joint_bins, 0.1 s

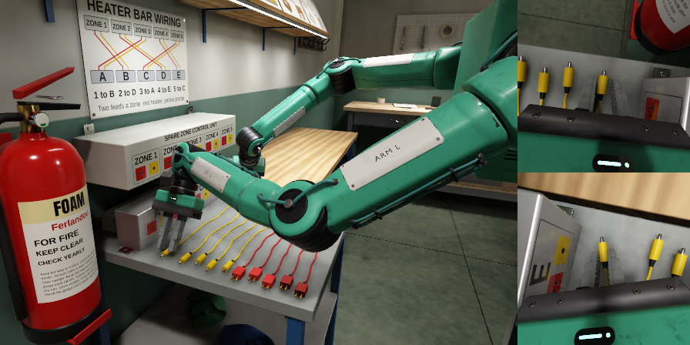R joints 86 18 -124 68 -109 70 -51, 732 -234 18, 23 -44 -87, -92 -39 -5, 13. L joints 50 10 -43 59 9 -107 111, 722 244 24, 2 49 -87, 100 -4 0, 22. Torso joints 676. Base. Camera 272 812 424, 35 -89 -30, -93 -38 3

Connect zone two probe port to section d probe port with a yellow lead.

128 128 128 128 128 128 128 0 128 128 128 128 128 128 128 51 128 128 128 128
